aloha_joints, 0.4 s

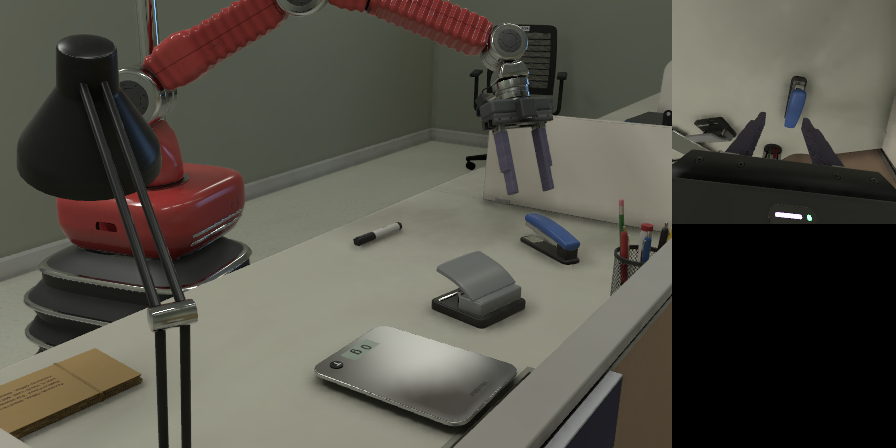R joints -17 53 59 -28 59 77, 800 116 121, 30 -33 -89, 74 68 -1, 67. Camera 977 -1303 502, -35 88 -31, 93 37 -1
[-0.288, 0.918, 1.037, -0.491, 1.034, 1.336, 0.52]

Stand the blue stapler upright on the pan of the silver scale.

[-0.316, 1.030, 0.851, -0.477, 1.102, 1.322, 0.52]
